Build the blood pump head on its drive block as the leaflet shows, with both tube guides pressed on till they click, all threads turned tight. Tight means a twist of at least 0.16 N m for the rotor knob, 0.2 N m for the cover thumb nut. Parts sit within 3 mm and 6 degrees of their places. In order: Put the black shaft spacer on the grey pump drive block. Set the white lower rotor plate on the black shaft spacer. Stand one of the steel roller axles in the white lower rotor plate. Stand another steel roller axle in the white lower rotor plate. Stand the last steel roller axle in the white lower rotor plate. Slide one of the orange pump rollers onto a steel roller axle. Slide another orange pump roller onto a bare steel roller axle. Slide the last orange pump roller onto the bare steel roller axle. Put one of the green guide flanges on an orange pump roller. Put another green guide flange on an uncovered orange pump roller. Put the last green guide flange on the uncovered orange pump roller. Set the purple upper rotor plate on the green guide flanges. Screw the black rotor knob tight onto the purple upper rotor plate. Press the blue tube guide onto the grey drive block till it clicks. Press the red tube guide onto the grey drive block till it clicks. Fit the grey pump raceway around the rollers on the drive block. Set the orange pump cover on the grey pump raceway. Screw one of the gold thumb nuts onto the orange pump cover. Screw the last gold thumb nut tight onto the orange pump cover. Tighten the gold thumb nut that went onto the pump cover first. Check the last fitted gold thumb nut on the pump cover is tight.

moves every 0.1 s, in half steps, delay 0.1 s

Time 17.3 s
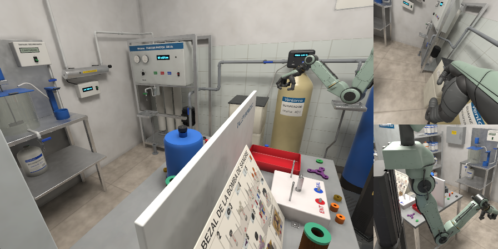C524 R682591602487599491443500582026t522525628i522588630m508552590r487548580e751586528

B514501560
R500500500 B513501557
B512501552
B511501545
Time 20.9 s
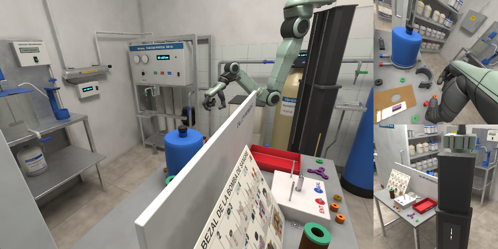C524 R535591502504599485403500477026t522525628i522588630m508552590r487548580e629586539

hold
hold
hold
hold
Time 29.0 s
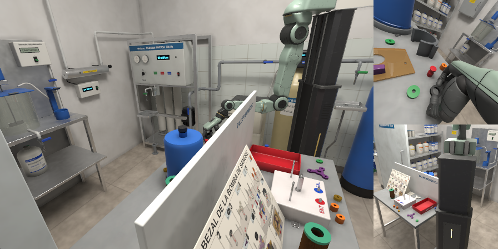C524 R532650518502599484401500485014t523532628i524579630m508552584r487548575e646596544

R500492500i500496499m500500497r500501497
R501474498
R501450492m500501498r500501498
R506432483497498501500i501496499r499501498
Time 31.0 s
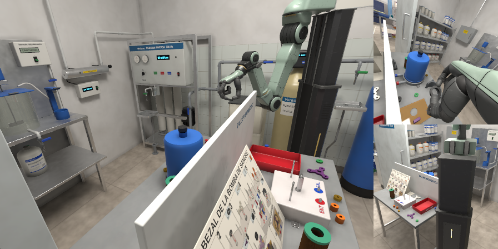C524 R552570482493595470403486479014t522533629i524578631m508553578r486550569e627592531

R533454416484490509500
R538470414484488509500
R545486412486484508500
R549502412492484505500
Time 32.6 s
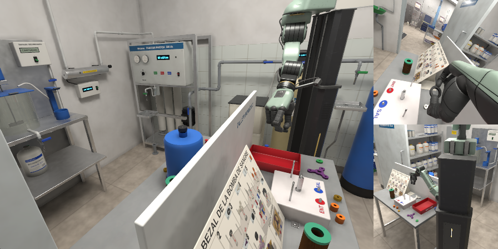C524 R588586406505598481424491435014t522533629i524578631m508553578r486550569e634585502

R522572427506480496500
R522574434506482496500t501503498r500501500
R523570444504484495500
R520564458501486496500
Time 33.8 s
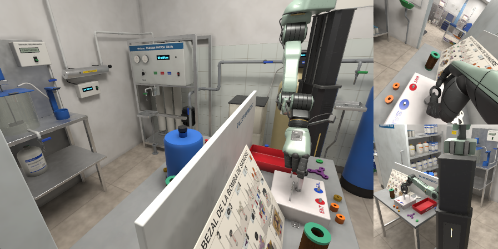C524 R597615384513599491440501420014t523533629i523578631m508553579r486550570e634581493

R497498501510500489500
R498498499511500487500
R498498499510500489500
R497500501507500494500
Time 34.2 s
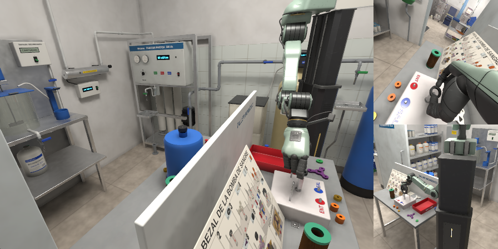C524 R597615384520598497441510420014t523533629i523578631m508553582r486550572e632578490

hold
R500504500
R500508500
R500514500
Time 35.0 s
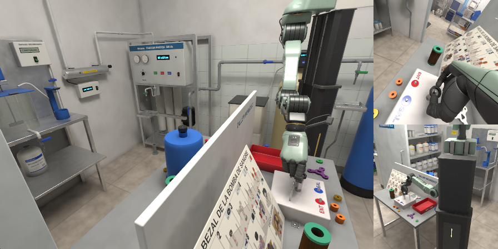C524 R597619384522597500441514420014t523533629i523578631m508553582r486550572e631577489

R501508503
R499510502
R500512500
R500518500
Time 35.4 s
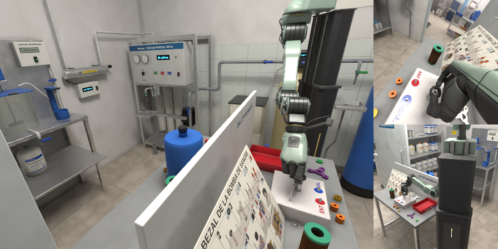C524 R597620385522597500441513420014t523533629i523578631m508553582r486550572e631577489

R500524500
R500530500
R500532500
R500532500
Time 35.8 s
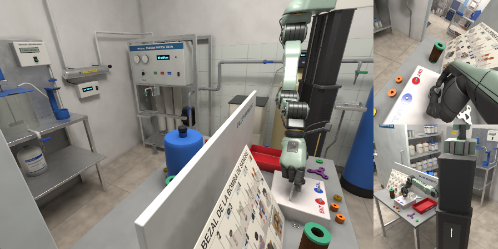C524 R597626384522597500441514420014t523533629i523578631m508553582r486550572e631578490

R500532500
R499528502
R500520500
R500514500500500500500t499501499
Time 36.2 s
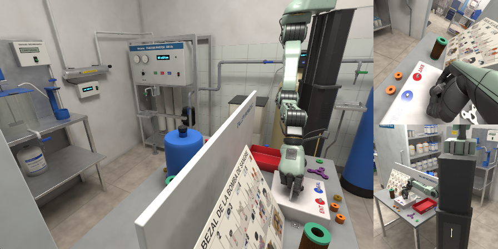C524 R597633385522597500441514420014t523533629i523578631m508553582r486550572e632578491

R500508500
hold
hold
Ri500499500
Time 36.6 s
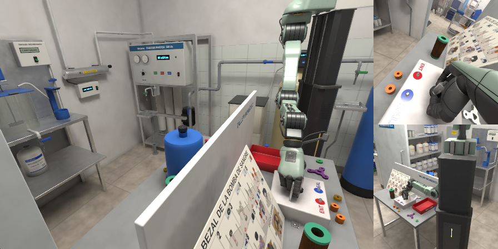C524 R597635384522597500441514420014t523532629i523578631m508553582r486550572e632578490

Rt501500500i500499500
Rt500499500i500501500
hold
R500502500t500498500i500502500
Rt500498500i500503500
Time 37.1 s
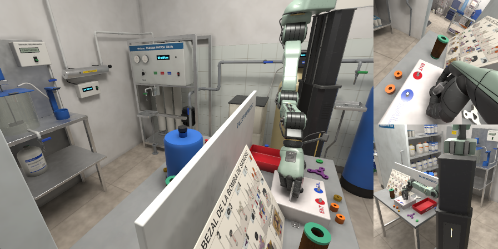C524 R597635384522597500441514420015t523532629i523578630m508553582r486550572e632578491

Rt500495500i499507501
Rt499494500i498511501m500499504r500499503
Rt499496500i498512501m500499506r500499505
Ri498511501r500499506
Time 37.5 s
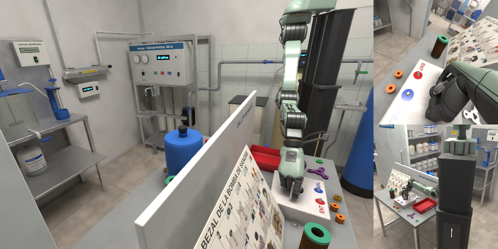C524 R597635385522597500441513420023t523526629i523583630m508552584r486549574e632578491

Ri498510501m500500503
Rm500500502
hold
hold
R494482500
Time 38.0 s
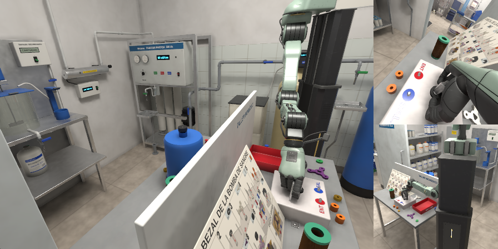C524 R597635384522598500442513420026t522525629i522589629m508552589r486549579e632578491

R494456500i498505502
R494428500i499502501r501500501
R492414504t500498499i499502500
R477424511499510502500t500498500
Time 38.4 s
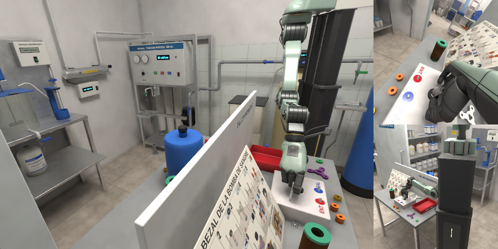C524 R597626384522598501442514420029t522525629i522593631m508552589r486549579e632578490

R458450521501518504500i499500499
R442500526504524508500i500498499
R434542529507530511500i500496500
R443562534510532514500i500496500
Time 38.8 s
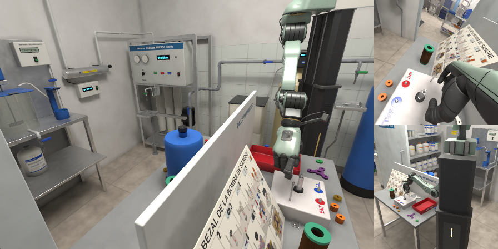C524 R589617388518598499432512427031t522523629i521593631m508552589r487549580e630577490

R454564539508530518500
R456556539510530519500
R451548542513532516500
R444540541514532514500
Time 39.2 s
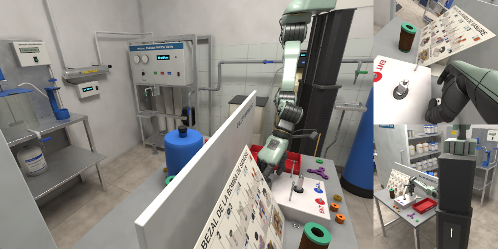C524 R577630397507600503416508446029t522523629i522590631m508552589r487549580e631580493

R444536543512532513500
R446530542512530513500
R454528539510526512500
R469530527507518509500
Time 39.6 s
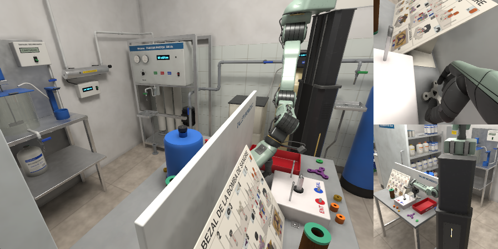C524 R564638406500599512405504469029t522523629i522589631m508552589r487549580e629578491

R483534517504510506500
R492522505
R497506501
hold
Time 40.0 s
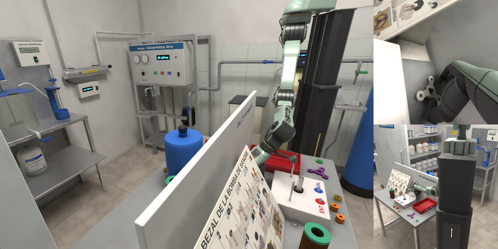C524 R559645411497599515402500478029t522523629i522589631m508552589r487549580e627576490

hold
R500510500
R500522500
R500524500
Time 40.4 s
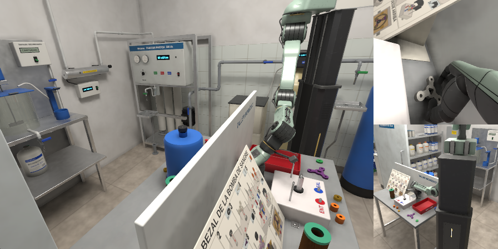C524 R559645411497599515402500478029t522523629i522589631m508552589r487549580e627576490

R502520501
R502512501
R500504500499500502500
hold
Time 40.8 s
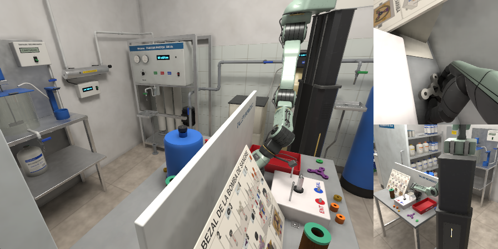C524 R559650411497599515402500478029t522523629i522589630m508552589r487549580e627576489

hold
Ri500498500
Rt500504500i501495500
hold
Ri501495500
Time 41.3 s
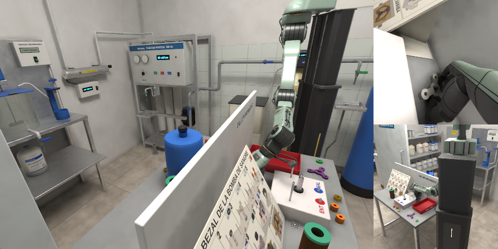C524 R559650411496599515402499478025t522525629i522586630m508552589r487549580e627576489

Rt500504500i500495500
Ri500495500
Rt500503499i500495500
Rt500503499i501495500
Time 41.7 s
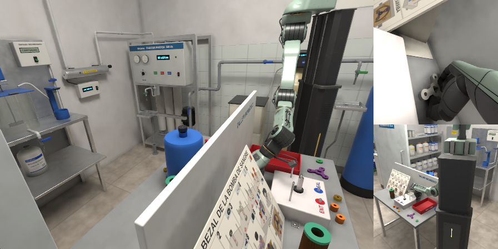C524 R559650411496599515402499478018t522529629i523580630m508552589r487549580e627576489

Rt500500499i500499500
Rt501503499i501497498m500500498r500500498
Rt501507498i501494497m500500496r500500496
Rt501507498i501493497
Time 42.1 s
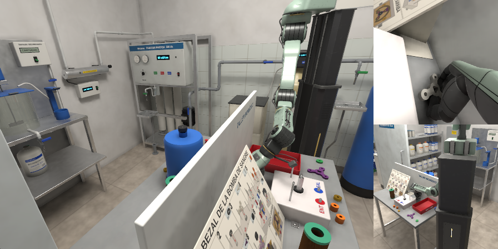C524 R559650411496599515402499478016t523531628i523579630m508552588r487549579e627576489

Rt500508498i501491497m500500496r500500496
Rm500500496r500500497
Rm500500496r500500497
Rm500500496r499500497
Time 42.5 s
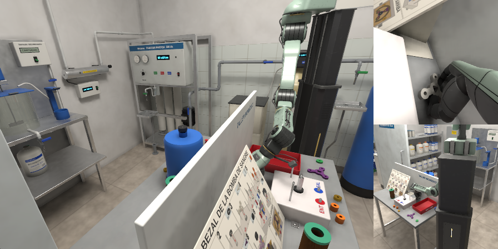C524 R559650411496599515403499478015t523532629i523578630m508552583r487549574e627576489

hold
R499498502i502490497m500500496r500501497
R499484502
R502472501502498501500m500501497r500501497
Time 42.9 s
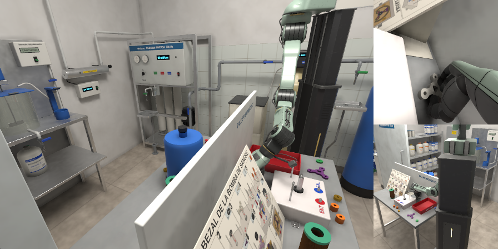C524 R559649411496599515402499478015t523532629i523578631m508552578r486549570e627576489

R507470498505492504500
R513476498511484506500
R518488496516478508500m500501499r500502499
R520496497519474511500
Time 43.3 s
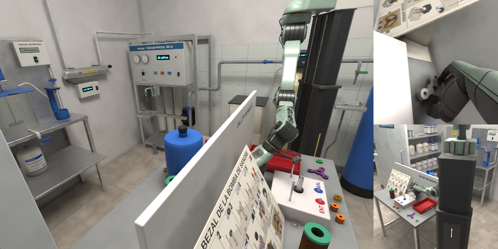C524 R561643411491598520405498469015t523532629i524578631m508553576r486550568e629577490

R520500497519472511500
R520500497517470511500
R518498498517472511500
R517496500520472509500
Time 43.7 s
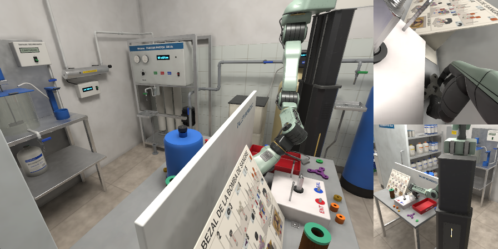C524 R565643411477592530414496449015t523532629i524578631m508554575r486552567e633579491

R514490497519470507500
R508482496516472502500
R498466495509478488500
R493450491498482476500
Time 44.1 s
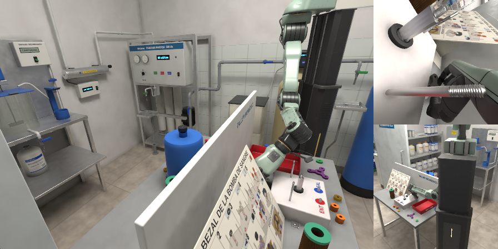C524 R567640410467587536427502431015t523532629i524578631m508554575r486552567e635581493

R512442474492482476500
R539442457489482479500
R560444447487480483500
R569446446486476486500
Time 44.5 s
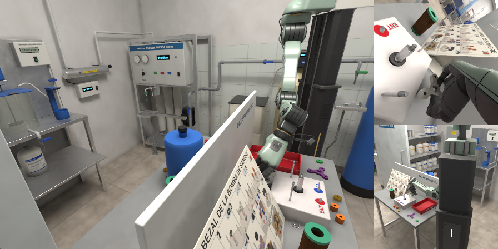C524 R572628403478594527439508421015t523532629i524578631m508554575r486552567e633580493

R568442448486474486500
R564440449485476488500
R558446453484478490500
R552460462488480491500
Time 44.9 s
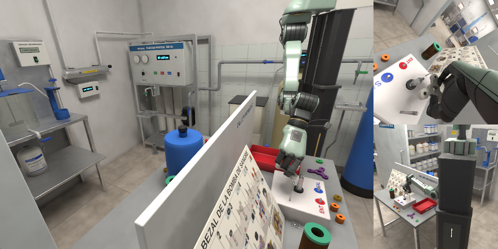C524 R587615390482598512456503410015t523532629i524578631m508554575r486552567e635579491

R535492474491488495500
R517518487494494498500
R506520496
hold
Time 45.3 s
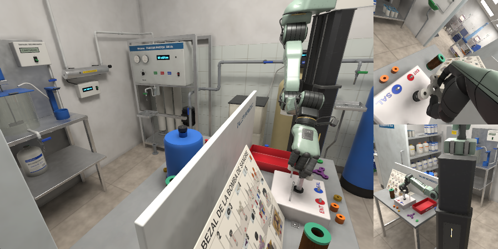C524 R594614385484599505464499407015t523532629i524578631m508554575r486552567e636579491

hold
hold
R499502502499500497500
R499506502
R499508502498502499500
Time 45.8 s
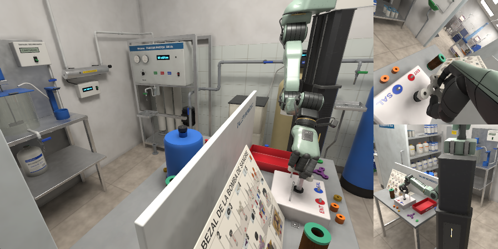C524 R594615385485599505464499407015t523532629i524578631m508554575r486552567e636579491

R499510502
R500512500
R500514500
R500512500
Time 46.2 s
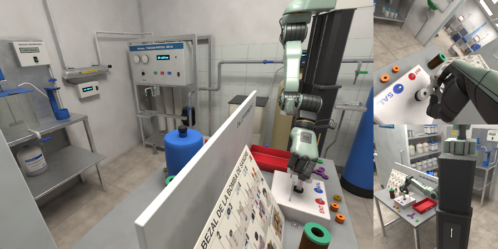C524 R594617385485599504463499407015t523532629i524578631m508554575r486552567e636580492

R500508500
R500506500
R500506500
R500506500
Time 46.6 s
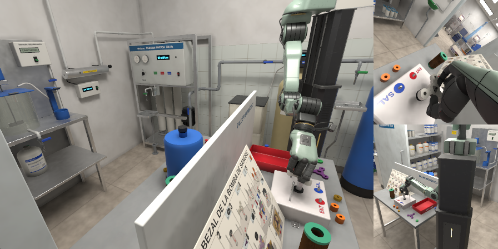C524 R594619385485599504463499407015t523532629i524578631m508554575r486552567e636580492

R499506502
R499504502
hold
hold
